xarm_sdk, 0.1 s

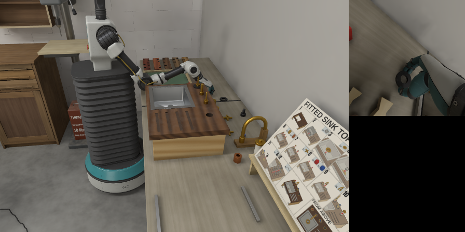R 612 -282 15, 0 0 -100, 98 -18 0, 45, tips 15 14 124, 24 75 125, 7 75 125, -10 40 61, -21 40 55. Base. Camera -60 -1636 786, 27 80 -54, 95 -31 1
arm.set_servo_cartesian([611.7, -282.1, 14.8, -179.9, 0.0, 79.5])
arm.set_gripper_position(402)
arm.move_thumb(15.3, 14.4, 124.3)
arm.move_index(24.2, 74.7, 125.4)
arm.move_middle(6.6, 74.9, 124.9)
arm.move_ring(-9.6, 39.8, 61.2)
arm.move_little(-21.0, 39.8, 55.3)
base.move(0.0, 0.0, 0.0)

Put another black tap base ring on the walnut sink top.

arm.set_servo_cartesian([612.3, -282.2, 24.4, -180.0, 0.0, 79.5])
arm.set_gripper_position(269)
arm.move_thumb(16.1, 24.7, 123.3)
arm.move_index(23.6, 70.0, 124.7)
arm.move_middle(6.5, 70.6, 123.9)
arm.move_ring(-9.6, 39.9, 58.7)
arm.move_little(-20.8, 39.8, 53.9)
base.move(0.1, 0.0, 0.0)
